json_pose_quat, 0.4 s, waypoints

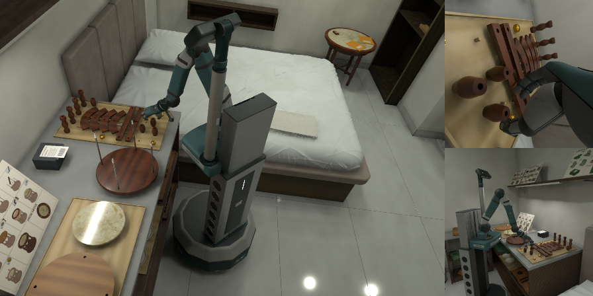R 452 172 868, 39 -26 -88, 54 84 0, 50, tips 15 14 124, 24 79 125, 6 80 125. Base. Camera -781 835 2048, 49 -51 -71, -63 -77 11
{"arm": {"position": [0.452, 0.172, 0.868], "rotation": [0.232, 0.274, 0.931, -0.070], "gripper": 0.050, "thumb": [0.015, 0.014, 0.124], "index": [0.024, 0.079, 0.125], "middle": [0.006, 0.080, 0.125]}, "base": [0.000, 0.000, 0.000]}

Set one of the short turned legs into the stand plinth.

{"arm": {"position": [0.469, 0.159, 0.819], "rotation": [0.230, 0.294, 0.925, -0.075], "gripper": 0.051, "index": [0.024, 0.080, 0.125]}}
